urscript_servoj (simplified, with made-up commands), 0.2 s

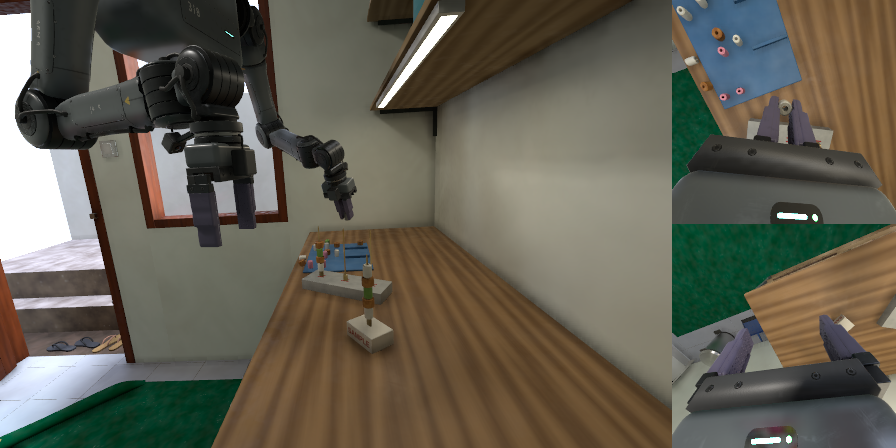R joints -33 -5 9 131 5 -98 -15, 239 -290 298, 0 0 -100, 0 100 0, 94. L joints -8 35 -41 108 14 -88 -78, 318 272 210, 14 35 -93, 94 -35 1, 17. Torso joints 734. Base. Camera 488 -696 394, -20 96 -21, 98 20 -6
right: servoj([-0.5695, -0.0838, 0.1497, 2.2902, 0.0814, -1.7151, -0.2533])
right: rq_move(0)
left: servoj([-0.1433, 0.6044, -0.7129, 1.8889, 0.2524, -1.5315, -1.3552])
left: rq_move(209)
set_torso([0.734])
set_base([0.000, 0.000, 0.0000])

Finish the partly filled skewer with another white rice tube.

right: servoj([-0.5699, -0.0829, 0.1501, 2.2910, 0.0813, -1.7151, -0.2531])
left: servoj([-0.0771, 0.6503, -0.8656, 1.9940, 0.2639, -1.6488, -1.2345])
left: rq_move(213)
